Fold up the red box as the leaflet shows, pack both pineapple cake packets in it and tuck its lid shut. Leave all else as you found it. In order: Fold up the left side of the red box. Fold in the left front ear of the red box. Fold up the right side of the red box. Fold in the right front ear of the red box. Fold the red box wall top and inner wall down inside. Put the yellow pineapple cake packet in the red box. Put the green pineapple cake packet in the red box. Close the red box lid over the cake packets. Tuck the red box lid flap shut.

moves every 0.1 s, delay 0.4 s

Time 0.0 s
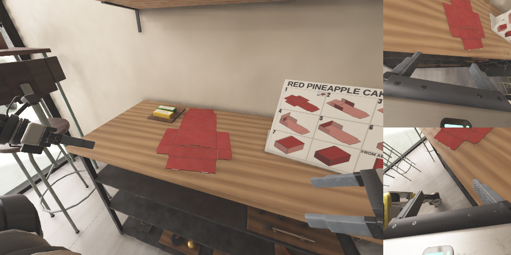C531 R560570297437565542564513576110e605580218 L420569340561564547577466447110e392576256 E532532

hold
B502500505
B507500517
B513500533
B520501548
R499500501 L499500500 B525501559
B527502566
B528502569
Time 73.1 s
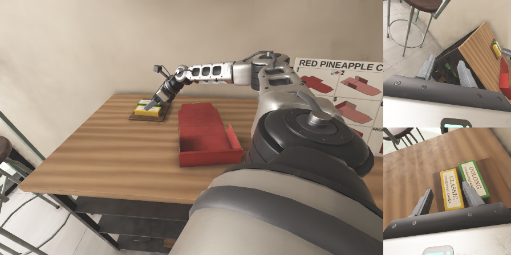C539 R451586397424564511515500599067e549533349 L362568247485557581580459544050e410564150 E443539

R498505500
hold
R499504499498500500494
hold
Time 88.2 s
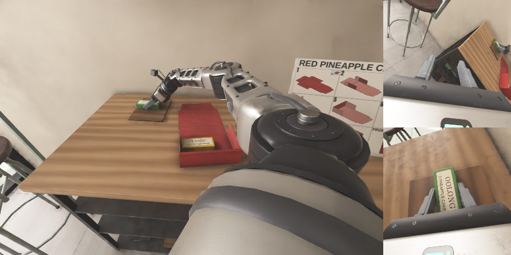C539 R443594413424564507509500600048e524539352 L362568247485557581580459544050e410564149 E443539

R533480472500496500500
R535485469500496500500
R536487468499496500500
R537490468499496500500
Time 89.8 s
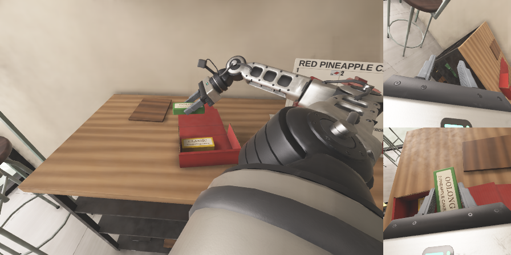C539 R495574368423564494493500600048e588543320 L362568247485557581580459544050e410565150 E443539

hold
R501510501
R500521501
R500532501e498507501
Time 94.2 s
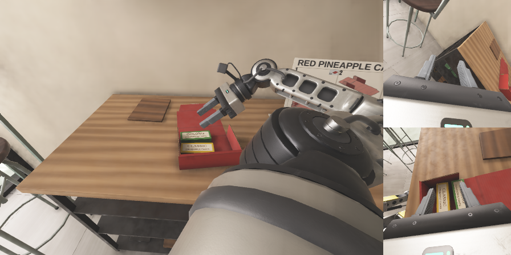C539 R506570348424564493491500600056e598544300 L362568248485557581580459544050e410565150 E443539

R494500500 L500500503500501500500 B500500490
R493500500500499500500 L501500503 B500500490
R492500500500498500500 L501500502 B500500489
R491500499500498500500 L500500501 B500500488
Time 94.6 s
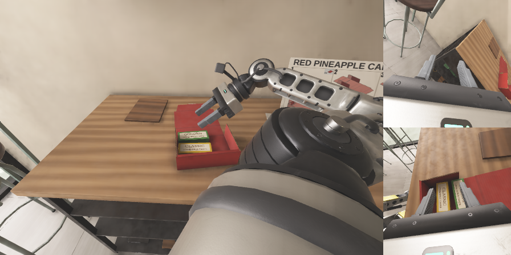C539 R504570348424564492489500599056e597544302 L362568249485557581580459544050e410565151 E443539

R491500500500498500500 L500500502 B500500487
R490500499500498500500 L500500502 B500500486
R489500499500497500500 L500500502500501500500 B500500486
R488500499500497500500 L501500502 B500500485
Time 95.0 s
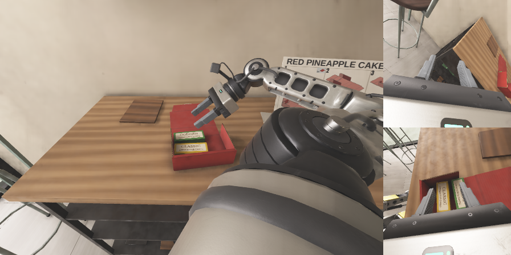C539 R501570348424564489486500599056e596543305 L362568250486557581580459543050e409565152 E443539

R488500499500497500500 L501500502 B500500484
R488500499500497500500 L501500502 B500500483
R487500499500497500500 L500499502 B500500483
R485500498500497500500 L500500502 B500500482
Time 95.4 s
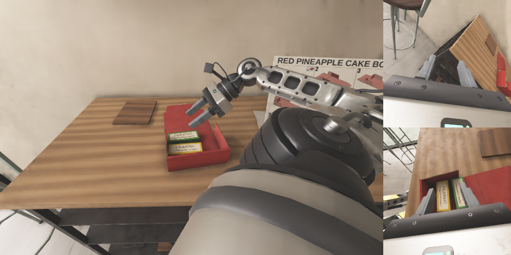C539 R497570347425564487483500599056e594542310 L362568250487557581581459543050e409565153 E443539

R485500497500497500500 B500500481
R485500497500497500500e490502514 L500500501500501500500 B500500481
R484500497500496500500e491501514 L501500502 B500500480
R483500497500496500500 B500500480
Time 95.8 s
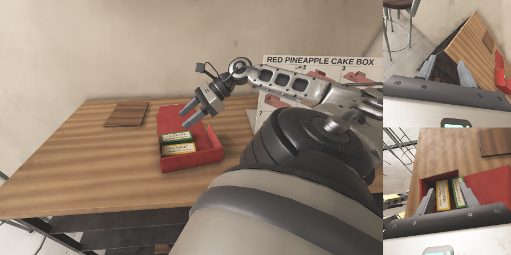C539 R491570347425564483478500598056e591541315 L363568251487557581581459542050e409565153 E443539

R484500497500496500500 L500500501 B500500479
R483500497500496500500 L500500501 B500500478
R482500496500496500500 L500500502 B500500478
R482500495500496500500 B500500478
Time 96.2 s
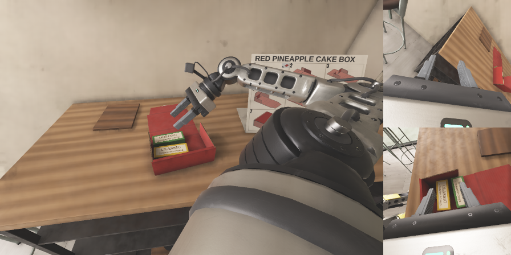C539 R484570346426564479473500596056e587540321 L363568252487557581581459542050e408565154 E443539

R482500494500495501500 L500500501 B500500477
R482500494500495501500 B500500476
R481500495500496500500 L501500501500501500500 B500500476
R480500494500496500500 B500500476
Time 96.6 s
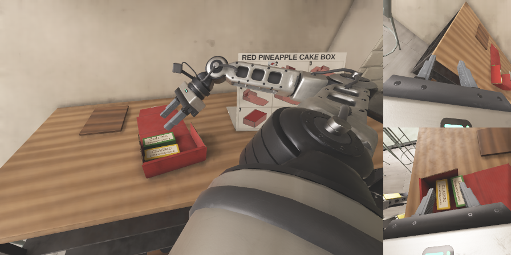C539 R477570344428565475467501595056e582538328 L363568253488557581581459541050e408565154 E443539

R480500493500495500500 L500500501 B500500476
R481500493500495500500 B500500476
R481499492500495500500 B500500475
R481500491500495500500 B500500475
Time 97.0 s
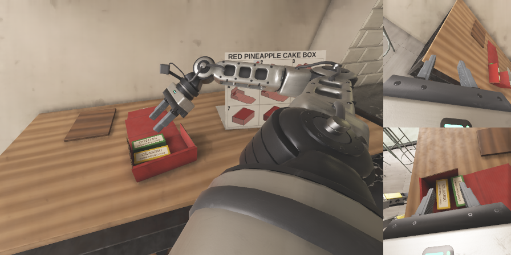C539 R469570342429564470461500592056e576536334 L363568253488557581581459541050e408565155 E443539

R481500492501495500500 L500500501 B500500475
R480500491500495500500 B500500475
R480500490500495500500 B500500474
R481500490500495500500 B500500474
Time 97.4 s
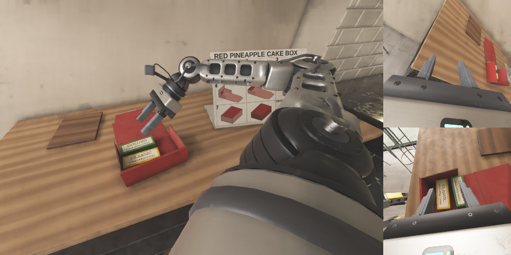C539 R462570339432564465455501589056e569533340 L363568253488557581581459541050e407566156 E443539

R481499490500495500500 B500500475
R480500490500495501500 B500500475
R481500489500495501500 B500500475
R482500489500495500500e478493506 B500500475
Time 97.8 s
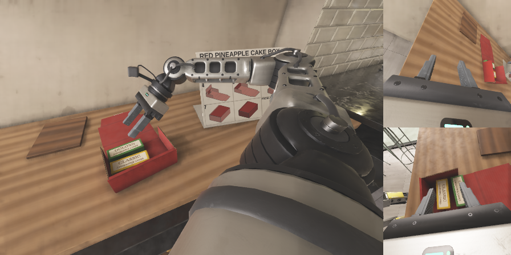C539 R452570334435565460447500585056e559531345 L363568254488557581581459541050e408566155 E443539

R482499488500495500500 B500500475
R481499488500495500500 B500500475
R482501488500495500500 B500500475
R483500487500496500500 B500500475
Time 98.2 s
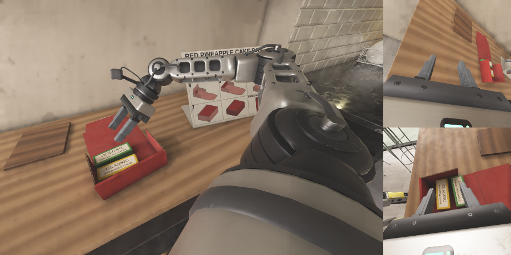C539 R444570330438564455441500581056e549530349 L363568254488557581581459541050e408566155 E443539

R483500487500496500500 L500499499 B500500476
R483500487500495500500 B500500477
R484500486500495500500 L500500499 B500500477
R484500487500495500500 L500500499 B500500477
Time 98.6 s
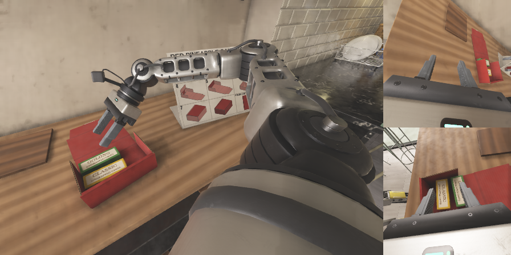C539 R436570325442564450435500576056e539527351 L363568254488557581581459541050e408566155 E443539

R485500487500495500500e480497500 L500500499 B500500477
R485500487500496500500e480496499 B500500477
R486500486500496500500e480496498 L500500499 B500500478
R486500487500496501500 L500500498500499500500 B500500479
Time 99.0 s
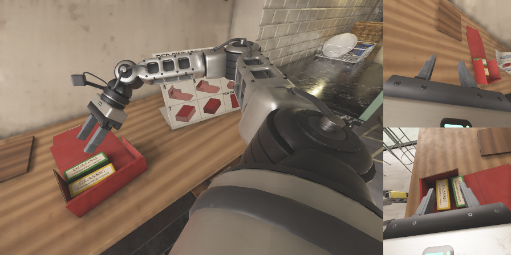C539 R428570319446564446430501571056e530527352 L363568253488557581581459541050e408566155 E443539

R486499487500495501500 L499499498 B500500480
R487499487500496500500 B500500480
R488500486500496500500 L499501499 B500500480
R489501487500496500500 B500500481
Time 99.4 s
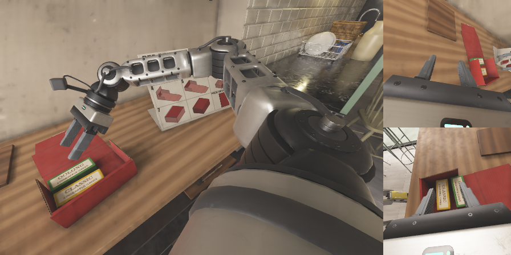C539 R422570313450564442425501566056e521525351 L363568253488557581581459541050e408565155 E443539

R489501487500496500500 L500500498 B500500482
R489500487500496500500 L500500498 B500500483
R490499488500496500500 L500500498 B500500483
R491500488500497500500 B500500484
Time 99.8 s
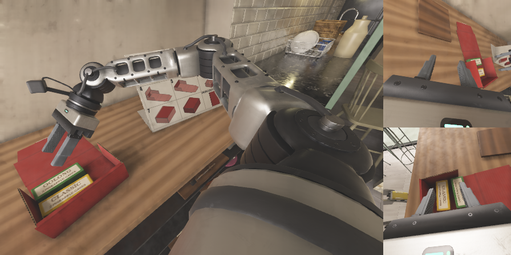C539 R416569307453564439421500561056e513525350 L363567252487557581581459542050e408565154 E443539

R491500489500497500500 L500500499500499500500 B500500485
R491500489500497500500 L500500498 B500500485
R492500489500497500500 L500500498 B500500486
R493500490500497500500 L500500498 B500500487
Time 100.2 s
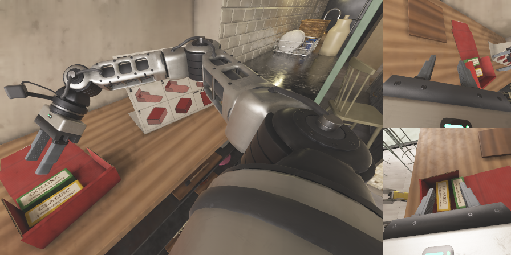C539 R412569301457564436417500556056e506525348 L363567252487557581581459542050e408565154 E443539

R493500490500497500500 L499500498 B500500488
R493500490500498500500 L499500498 B500500489
R494500491500498500500 L500500498500499500500 B500500490
R495500492500498500500 L500500498 B500500491
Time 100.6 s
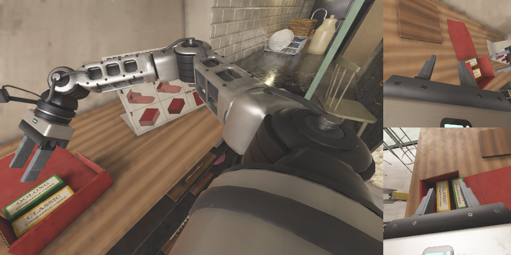C539 R408569297460564434415501552056e500526346 L363567251487557581581459542050e409565153 E443539

R495500492500498500500 L499500498 B500500491
R495500493500498500500 L499500498 B500500492
R496500494500498501500 L500500498 B500500493
R497500495500498501500 L500499498 B500500494
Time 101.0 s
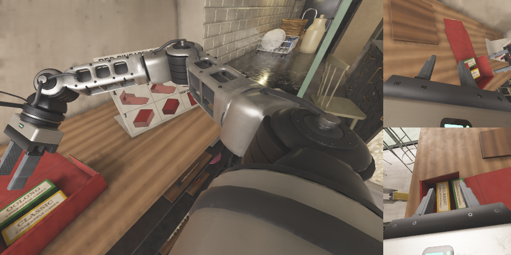C539 R405569292463564433413501549056e495526345 L362567250486557581580459543050e409565152 E443539

R497500495 L499499498500499500500 B500500495
R497500495500499500500 L499500497 B500500496
R497500496
R498500497500499500500 L500500498 B500500498
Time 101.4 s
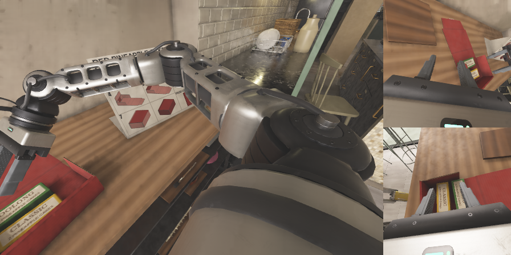C539 R403569289465564432411500546056e492527343 L362567249486557581580459543050e409565152 E443539

R499500498 L500500498
R499500498 L500501498500499500500
Re498497499 L500501498
R499500498 L499500498
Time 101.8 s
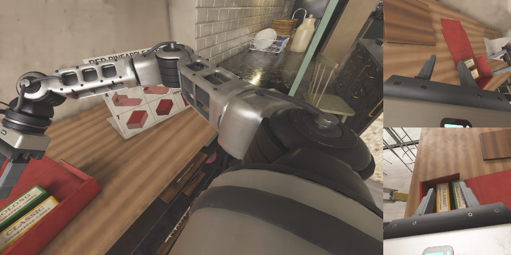C539 R402569287466564431410500544056e490527342 L362567248485557581580459544050e410564151 E443539

hold
hold
hold
hold
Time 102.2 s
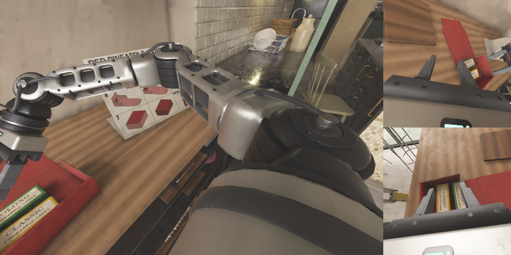C539 R401570286466564431410500544056e490527341 L362568247485557581580459544050e410564150 E443539

R500500500 E508500
E529500
E561500
E594500
E621500
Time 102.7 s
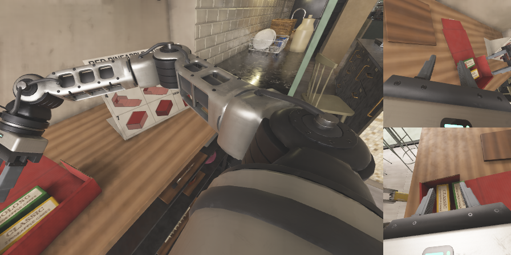C539 R401570286466564431410500544056e489527341 L362568247485557581580459544050e410564150 E443539

E636500
E637500
E623500
E597500
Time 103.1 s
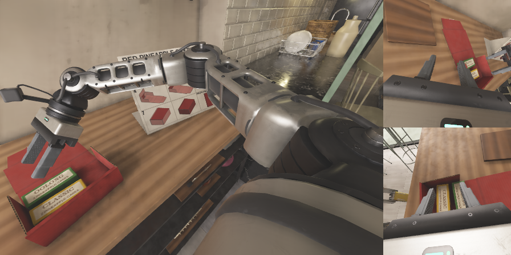C539 R415570305453564440421500562056e513527341 L368568275502557582587459527050e396564170 E455539

E562500
hold
hold
hold
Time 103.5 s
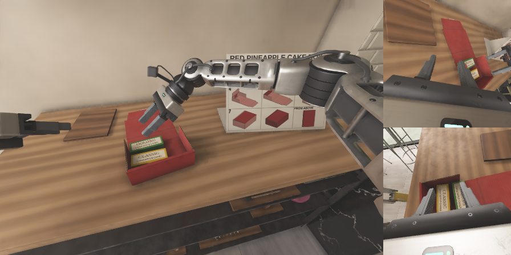C539 R470570339427564475467500595056e572527316 L415568340546557568588459475050e380564236 E488539

hold
hold
hold
R504498492500500499493 L506495505496498496500
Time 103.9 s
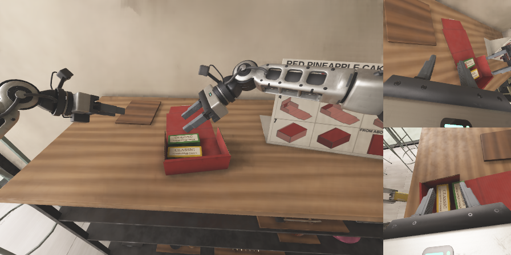C539 R494570343424564491488500599056e588527299 L440568355559557557581459457050e384564261 E500539

R508496482500500498487 L513490511492496491500
R513496471501500496500 L523491519487493486500
R516500464501500495491 L530496526482491483500
R517509463500500494500 L534503530480490482500
R515519467500500494500 L534511531479490482500
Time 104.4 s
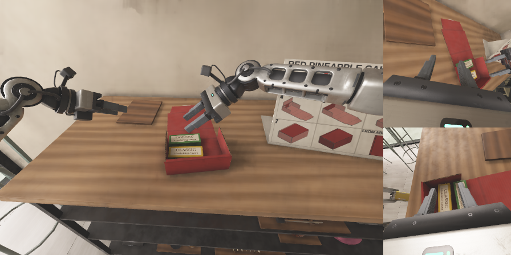C539 R496569341424565491489500599043e590526298 L442566357561557555579454460050e385564263 E500539

R510526476500499495500 L531520530479490482500
R506528486500499496500e503501498 L528527528479490482500
R503521494 L523533526481491485500
R501510498500500499500 L518536522485493489500
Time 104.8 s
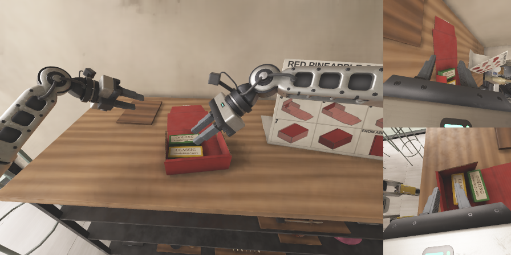C539 R502572326430571492489500599034e599522291 L455566368568555549568428486050e396566277 E500539

R501504500500500499500 L512532515491496493500
L507524510496498497500
L502513505
L500504502
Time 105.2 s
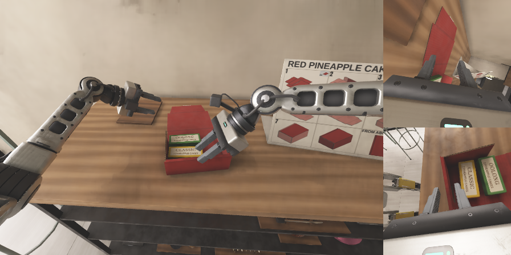C539 R505581321433574492488500599034e602522290 L466578380575551542548414518050e410568287 E500539

hold
hold
hold
hold
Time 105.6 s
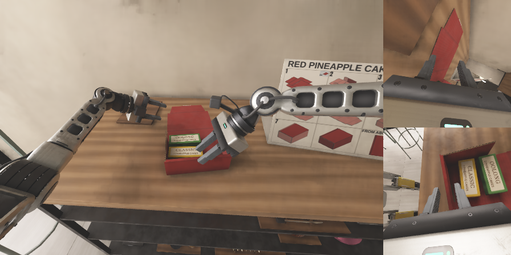C539 R505582321433574492488500599034e602522290 L469586383576550541544413524050e417569290 E500539

L499500500
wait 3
R500505500
R500512500
R500518500
R500520500500500500466
R501515500
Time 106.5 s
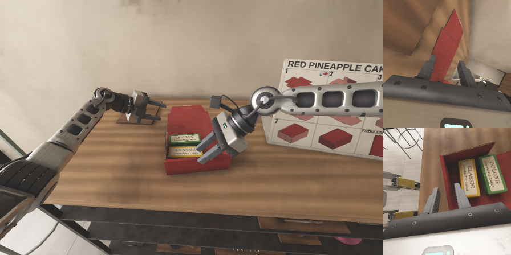C539 R505582321433574492488500599034e601522290 L469587384576550541544413524050e417569290 E500539

R501507500
R500503500
hold
hold
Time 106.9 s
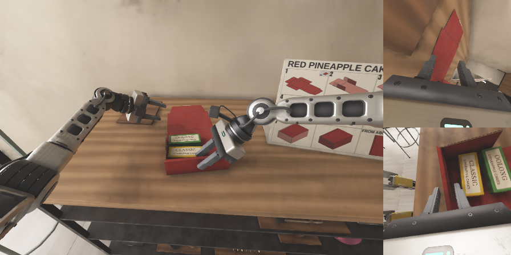C539 R505588321433574492488500599032e601526291 L469587384576550541544413524050e417569290 E500539

R500503500501500500500 L501502501
R501503499504500500500 L502504501
R501503498507500501500 L504506501
R501503497509500501500 L504507500
R501503497509500501500 L504506500
R501503497507500501500 L503505501500499500500
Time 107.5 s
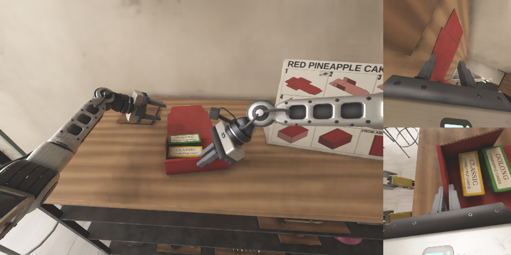C539 R505590321433574493488499599009e601526291 L469587384576550541544413524050e417569290 E500539

R500503498505500501500 L502504501
R500503499503500500500 L501502501
hold
hold
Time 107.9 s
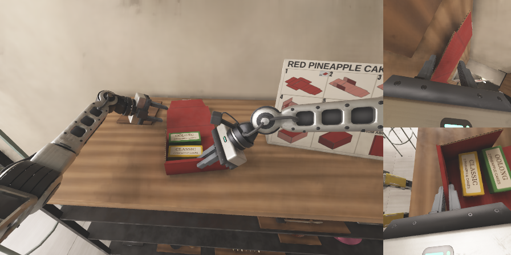C539 R505590320432574501488488599009e603525289 L471589384576550541544413524050e418570290 E500539

hold
L507500501
L515500502
L522500502502502500500
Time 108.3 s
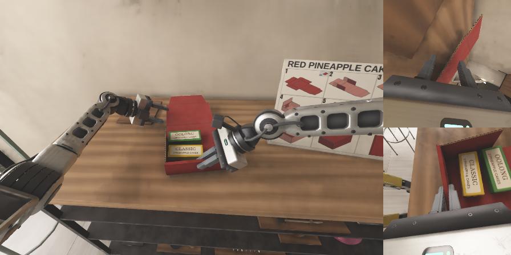C539 R505590319432573505489483598009e603524288 L471590384576550542544413524050e418570290 E500539

L524500502504503501500
R500503501499500499500 L518500500509507503500
R500503502496500499500 L509499498514511505500
R500503503494500499500 L503498496516514505500
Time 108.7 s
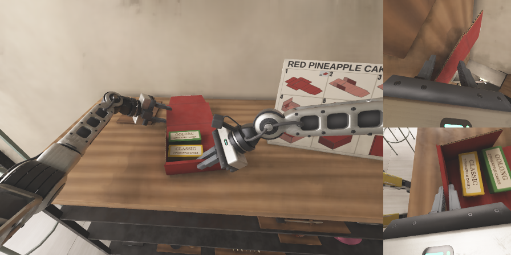C539 R505590319432573505489483598009e604524288 L475590385576550542544413524050e420570291 E500539

R500503503492500499500 L502495494518515505500
R500504503492500499500 L502490492519515506500
R500503503492500499500 L501486491519515506500
R500503502495500499500 L501483489518516506500
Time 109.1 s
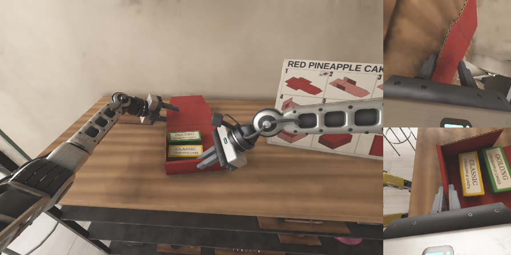C539 R505590319432573502488486598009e603524289 L482590384578548540549413508050e423570292 E500539

R500503501497500499500 L501484487518516506500
L502485486519515506500
L503487485519515506500e497502498
L504490484518516506500
